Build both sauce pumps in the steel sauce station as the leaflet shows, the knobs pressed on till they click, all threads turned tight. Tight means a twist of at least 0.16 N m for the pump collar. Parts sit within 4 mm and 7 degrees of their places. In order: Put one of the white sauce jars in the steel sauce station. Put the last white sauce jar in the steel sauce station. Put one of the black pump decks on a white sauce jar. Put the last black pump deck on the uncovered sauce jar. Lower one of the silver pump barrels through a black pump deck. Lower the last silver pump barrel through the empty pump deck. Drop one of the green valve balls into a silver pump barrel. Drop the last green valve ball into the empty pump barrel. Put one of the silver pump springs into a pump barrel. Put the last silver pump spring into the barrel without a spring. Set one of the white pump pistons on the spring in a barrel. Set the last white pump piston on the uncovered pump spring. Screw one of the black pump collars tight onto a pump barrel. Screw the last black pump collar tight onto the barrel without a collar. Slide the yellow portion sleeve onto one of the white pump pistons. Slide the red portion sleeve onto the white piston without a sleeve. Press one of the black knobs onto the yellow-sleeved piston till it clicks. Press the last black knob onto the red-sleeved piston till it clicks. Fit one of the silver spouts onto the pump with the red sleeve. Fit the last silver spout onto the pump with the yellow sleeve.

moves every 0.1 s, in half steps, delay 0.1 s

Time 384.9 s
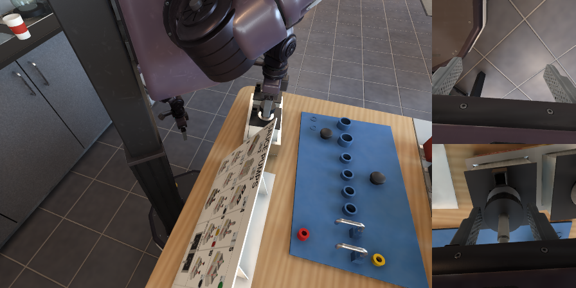C552 R538632391500600500527500596060e563505350 L447736461500600500464500593110e417603428

hold
R499500497
hold
hold
R499500497500500500482
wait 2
R499498497
hold
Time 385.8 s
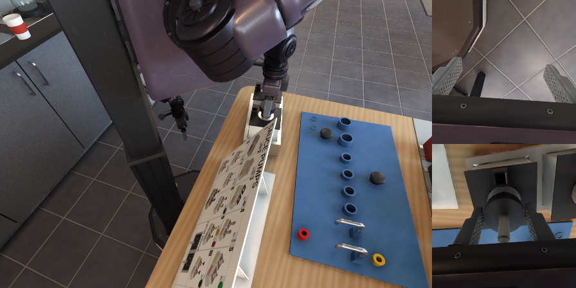C552 R538632391500600500527500596048e563505350 L447736461500600500464500593110e417603428

hold
hold
R499498497500518500493
R499498497500544500504e505506494
R499498497500570500500
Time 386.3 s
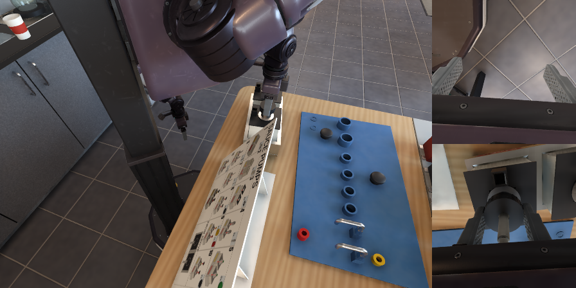C552 R538632391500600500536500593048e563506349 L447736461500600500464500593110e417603428

R499498497500592500500
R498498499500604500500e515522483
R498498499501608498500
R498498499501608498500
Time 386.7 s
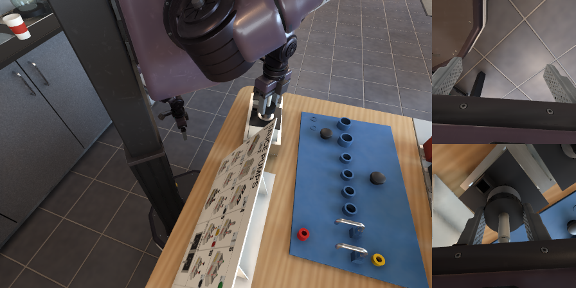C552 R538632391500600499588501547048e567511346 L447736461500600500464500593110e417603428

R499498497500606500500e512522484
R499500497500606500500
R499498497501608498500
R498498499501608498500e510522487
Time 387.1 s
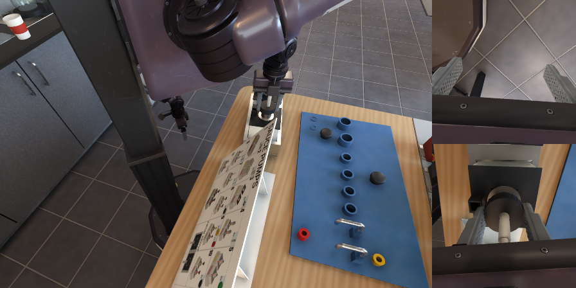C552 R538632391500600500595500468048e569517342 L447736461500600500464500593110e417603428

R498498499500606500500
R499498497500606500500e508522488
R499498497500608500500
R499498497500608500500e505520489
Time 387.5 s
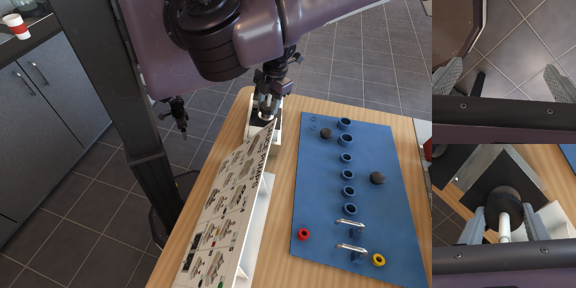C552 R538632391500600500542500409048e571522339 L447736461500600500464500593110e417603428

R499498497500608500500
R499498497500606500500
R498500499498606499500e504520497
R499500497498596499500
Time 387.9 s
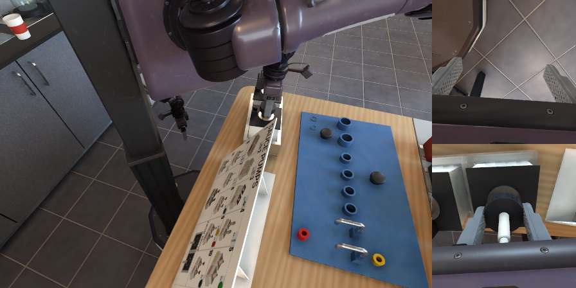C552 R538632391499600500472500404048e572526337 L447736461500600500464500593110e417603428

R499498497500580500500
R499498497500560500500
R499498497500544500500
R499498497500536500500
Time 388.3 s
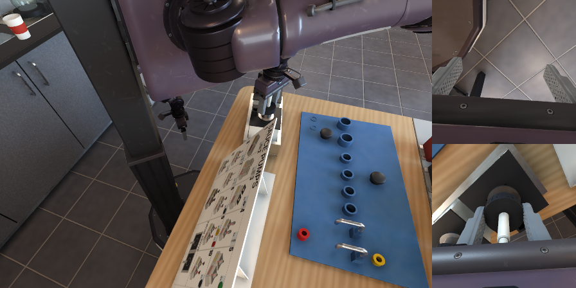C552 R538632391500600500420500440048e573530335 L447736461500600500464500593110e416603427

R499498497498536499500e502500501
R499498497498536499500
R499498497498534499500
R500498496500528500500
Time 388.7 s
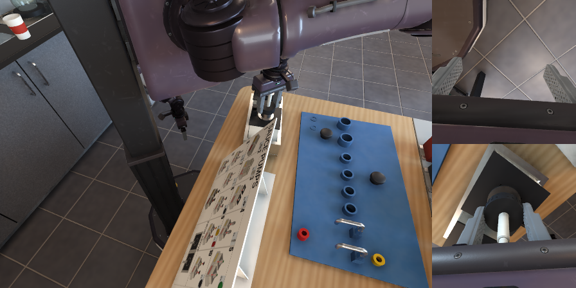C552 R538632391500600500407500463048e573531336 L447736461500600500464500593110e417603428

R500498496500520500500
R500498496500516500500
R499498497500514500500
R499498497500514500500
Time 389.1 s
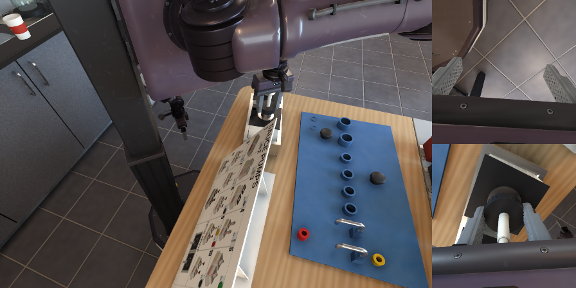C552 R538632391500600500403500476048e574532335 L447736461500600500464500593110e417603428

R499500497500498500500
hold
hold
hold
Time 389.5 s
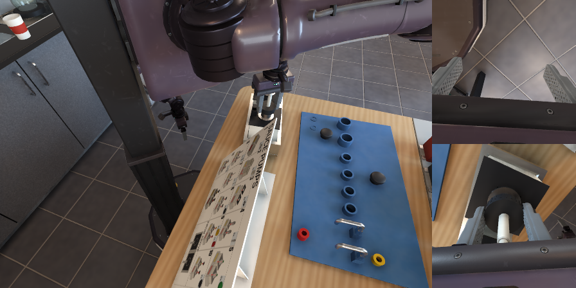C552 R538632391500600500403500476048e574532335 L447736461500600500464500593110e417603428

hold
R498498499500500500520
hold
hold
hold
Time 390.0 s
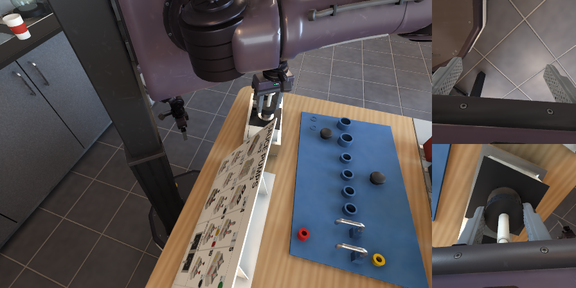C552 R538632391500600500403500476053e574532335 L447736461500600500464500593110e417603428

hold
hold
R498498499
R498490499
R499478497
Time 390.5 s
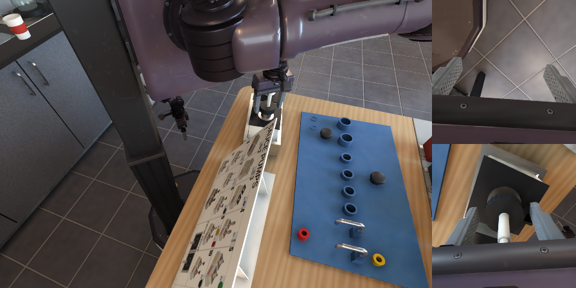C552 R538632391500600500403500476068e573531335 L447736461500600500464500593110e417603428

R499466497
R503462495502498501500
R510470487502494501500
R525482474500490500500
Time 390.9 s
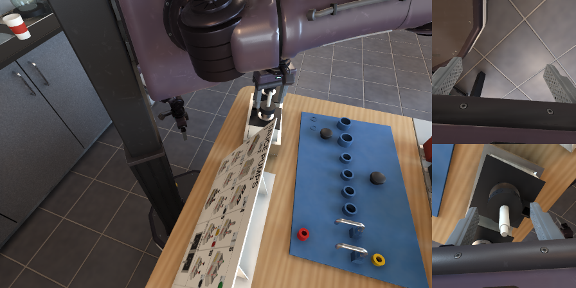C552 R539625390499600501403500475068e573527330 L447736461500600500464500593110e417603428

R543492456500486500500
R558498437500482500500e484490411
R570500422501476498500e473490401
R576500414501472498500
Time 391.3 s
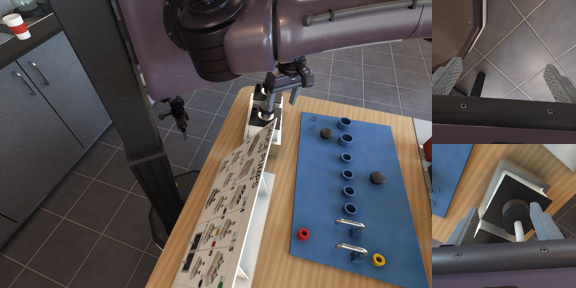C552 R550623380499600501407500463068e570525312 L447736461500600500464500593110e417603428

R575500407498472499500
R571500405498472499500
R568498406500470500500
R565498404498470499500e446512422
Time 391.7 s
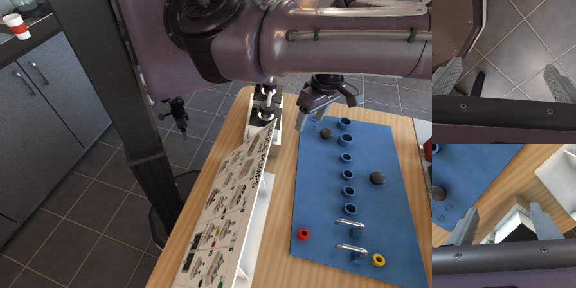C552 R567624360499600501417500444068e559528289 L447736461500600500464500593110e417603428

R561500403499472497500e446514432
R558500401499472497500e445520439
R555502398498470499500e449520449
R551512396500470500500e454524461
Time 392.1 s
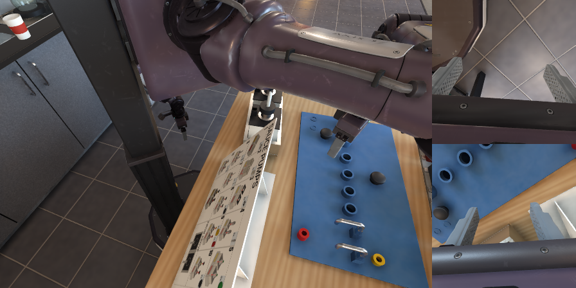C552 R579624341500600501429500429068e550531278 L447736461500600500464500593110e417603428

R548528397500470500500e461532466
R545550395499470497500e468536474
R540574391499472497500e477532483
R536590391498472499500e488528492 Le499500502
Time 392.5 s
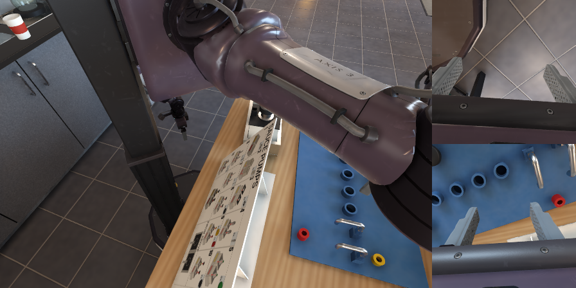C552 R592633315499600501449501414068e540539269 L447736461500600500464500593110e417603428

R532600394498472499500e505524503
R527600400499474497500e515520511
R523586418499478497500e519520516
R515566441499484497500e517524515
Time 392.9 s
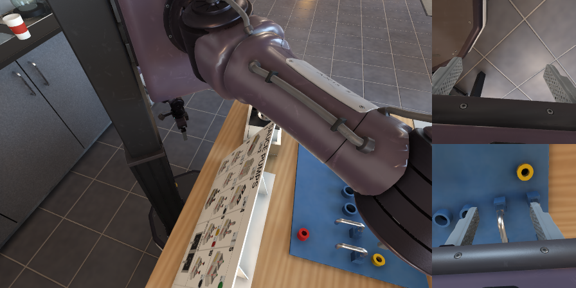C552 R599654292499600501467500406068e543544271 L447736461500600500464500593110e416603428

R508544468499490497500e515518511
R502524486
R501508498501498498500
R497500501
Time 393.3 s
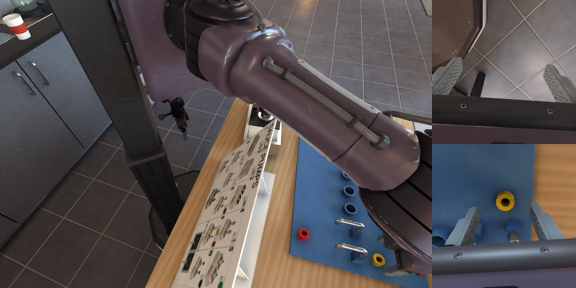C552 R601663285499600500473500404068e545546273 L447736461500600500464500593110e417603428

hold
hold
hold
R498498504
R497498505
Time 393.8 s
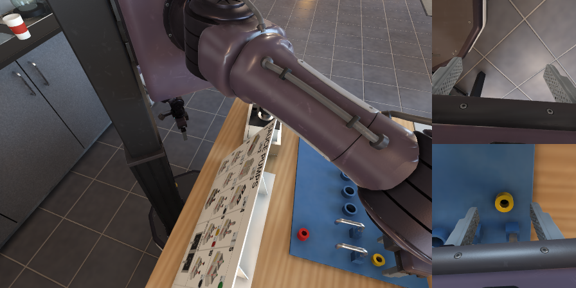C552 R601663285500600501473501404068e544546273 L447736461500600500464500593110e417603428

R497498505
R498496504
hold
hold
